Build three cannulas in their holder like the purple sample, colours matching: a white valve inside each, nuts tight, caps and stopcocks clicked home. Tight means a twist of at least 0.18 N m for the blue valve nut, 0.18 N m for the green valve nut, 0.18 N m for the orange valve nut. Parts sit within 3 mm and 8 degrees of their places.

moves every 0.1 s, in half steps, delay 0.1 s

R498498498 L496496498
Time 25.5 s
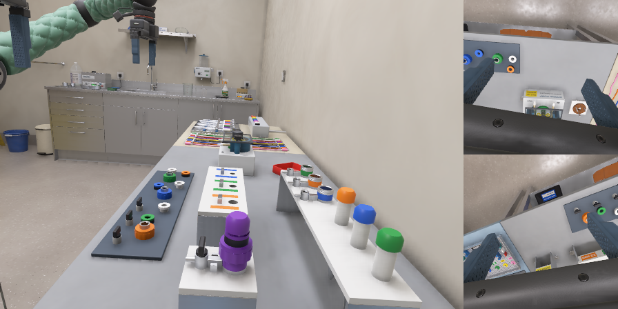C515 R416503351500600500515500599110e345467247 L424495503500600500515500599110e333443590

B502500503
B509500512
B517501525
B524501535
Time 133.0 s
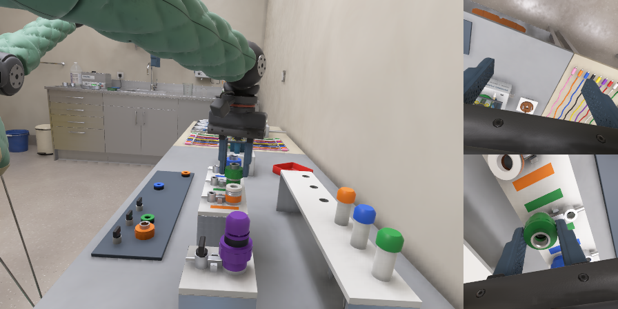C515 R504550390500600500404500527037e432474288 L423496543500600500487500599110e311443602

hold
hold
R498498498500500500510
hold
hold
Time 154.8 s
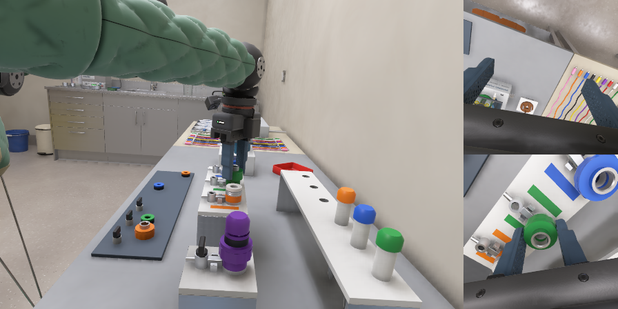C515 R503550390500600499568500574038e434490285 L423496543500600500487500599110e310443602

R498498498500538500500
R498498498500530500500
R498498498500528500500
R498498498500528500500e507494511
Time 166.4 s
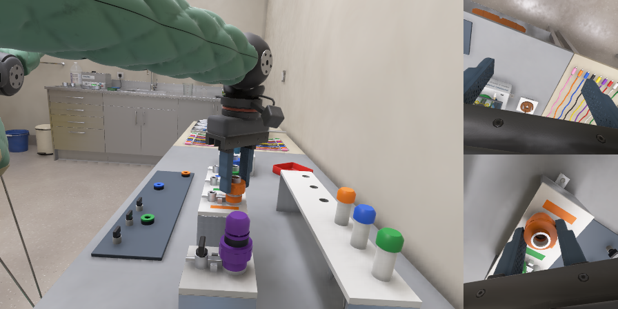C515 R504549370500600500417500445037e423484273 L423496543500600500487500599110e311443602

R498498498500610500500
R498498500500608500500
R498498500500602500500e507488511
R498498500500566500500
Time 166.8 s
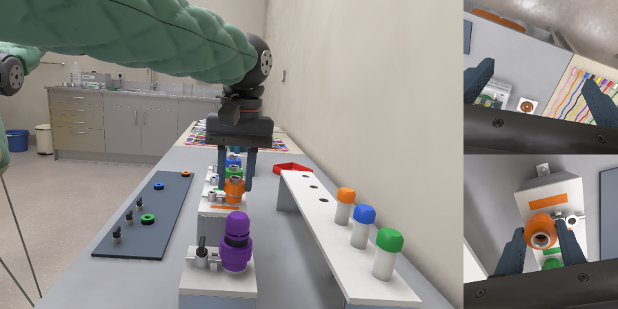C515 R504549370500600500400500510037e423483273 L423496543500600500487500599110e311443602

R498498498500526500500
hold
hold
R498498500500500500510
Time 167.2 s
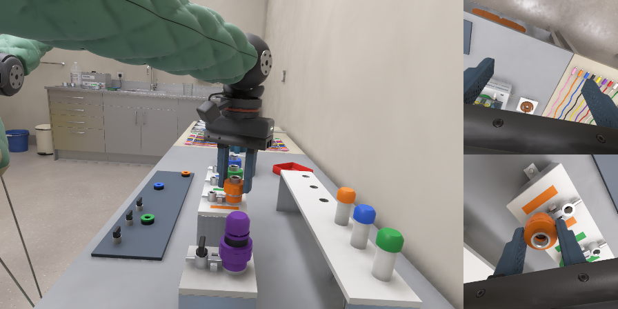C515 R504549370500600500408500539037e423481274 L423496543500600500487500599110e311443601

hold
hold
hold
R498496498502492500500
R498496498502454500500
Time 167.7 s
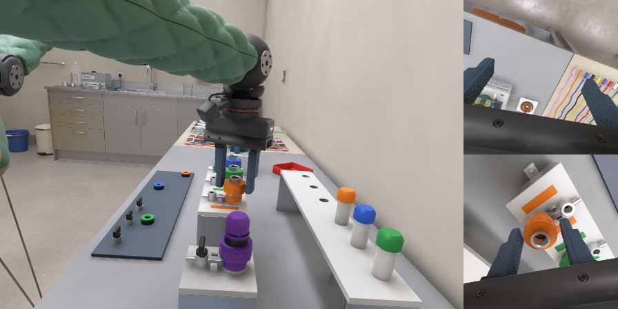C515 R504549371500600500408500538047e423481274 L423496543500600500487500599110e310443601

R498498496500412500500
R498498498500390500500
R498498498500386500500e511510509
R498498498500384500500
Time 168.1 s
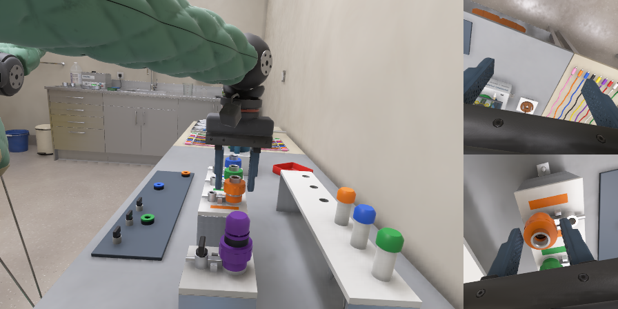C515 R504549371500600500403500477047e423484273 L423496543500600500487500599110e310443602

R498496498500384500500
R498498498500382500500e511512509
R498498498500386500500
R498496498500386500500
